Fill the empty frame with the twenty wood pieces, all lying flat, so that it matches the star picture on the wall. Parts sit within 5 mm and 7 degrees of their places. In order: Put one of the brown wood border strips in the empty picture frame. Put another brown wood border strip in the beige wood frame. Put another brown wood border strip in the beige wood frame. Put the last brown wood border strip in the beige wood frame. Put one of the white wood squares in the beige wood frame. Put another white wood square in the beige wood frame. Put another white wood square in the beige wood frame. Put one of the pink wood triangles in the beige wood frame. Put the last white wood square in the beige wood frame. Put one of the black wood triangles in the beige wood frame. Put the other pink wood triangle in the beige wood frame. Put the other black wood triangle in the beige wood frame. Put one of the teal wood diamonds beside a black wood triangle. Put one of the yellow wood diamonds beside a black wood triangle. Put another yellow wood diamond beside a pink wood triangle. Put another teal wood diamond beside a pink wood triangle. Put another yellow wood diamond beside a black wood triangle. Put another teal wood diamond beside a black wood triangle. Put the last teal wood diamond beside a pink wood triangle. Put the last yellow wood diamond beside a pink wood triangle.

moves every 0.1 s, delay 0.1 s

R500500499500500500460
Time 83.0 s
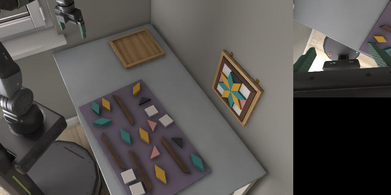C553 R417712507500600500587500451110e367622436

R504500492500503500460
R511499480500508500460
R520499464500514500460
R528500450500519500460
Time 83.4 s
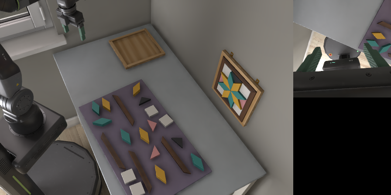C553 R421712501500600500583500444076e367622434

R533500443500522500463
R534500440500523500500
R535499440499523499500
R534500440499523499500
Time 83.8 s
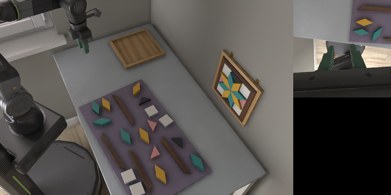C553 R435712477499600501560501420032e363622428

R534500441499523500500
R535500441499523500500
R535500441499523499500
R535501440499523499500
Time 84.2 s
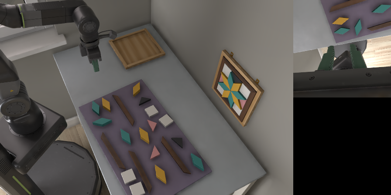C553 R450712452499600501530501405032e365622430

R534503440498523500500
R534507441498523500500
R534512442499523499500
R534517443499523499500
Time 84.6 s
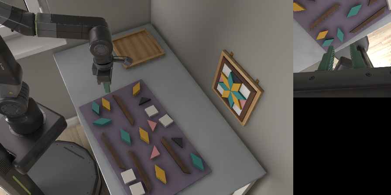C553 R465714426499600501496501400032e377623431

R532524445499523500500
R530531448499523500500
R527538452499523500500
R525545457499524499500
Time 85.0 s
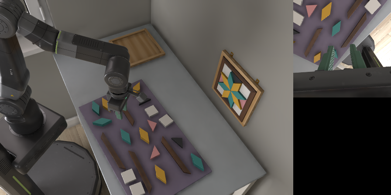C553 R479726403499600501462501407032e396627427

R521552464499524499500
R517558470499523500500
R514562477499523500500
R510565484499523499500
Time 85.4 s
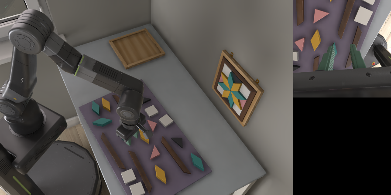C553 R488749388499600501433500426032e416636419

R506562490499521499500
R503554494499518499500
R501541498500514499500
R500527500500509499500
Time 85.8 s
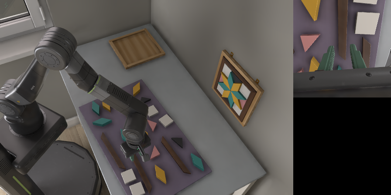C553 R490774384500600500414500449032e432647414

R499514500500505500500
hold
hold
hold
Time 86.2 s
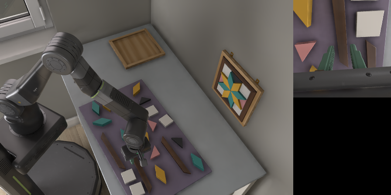C553 R490779384500600500411500455032e436651413

hold
hold
R499499501
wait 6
R500506498
R500512496
R500513497
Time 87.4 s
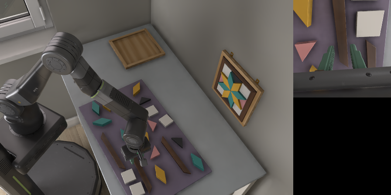C553 R490780384500600500411500455032e437652412

R500509499
hold
R499501501
R499499501500500500468
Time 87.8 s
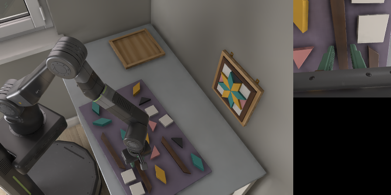C553 R491785383500600500411500455032e439654411

hold
hold
hold
hold
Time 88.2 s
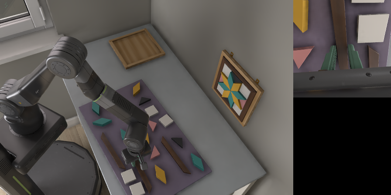C553 R491784383500600501411500455021e439654411

hold
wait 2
R499486501
R499474506499499499500
R498473527499492499500
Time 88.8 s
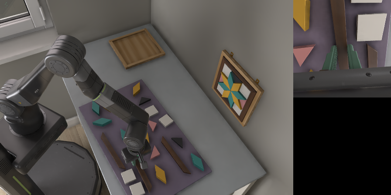C553 R491781383500600500411500455020e438653412

R497480550500485500500
R497488562500481501500
R497496564500481500500
R497500565501481500500
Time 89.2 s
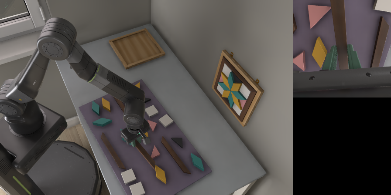C553 R489773404500600499423499436020e432646423

R496499565501481500500
R496499565501481500500
R496500565501481500500
R497500565501481500500
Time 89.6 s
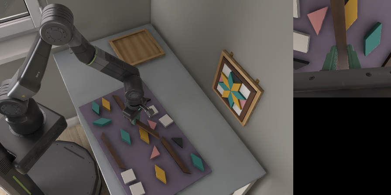C553 R488774432500600500444500417020e429644438

R497500565500481500500
R496499565500481500500
R496499564501481500500
R496499564501481500500
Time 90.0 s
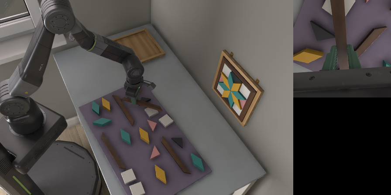C553 R486774461500600499470499404020e426645452

R497499564501481500500
R497500565501480500500
R496500564501480500500
R496499564500481500500
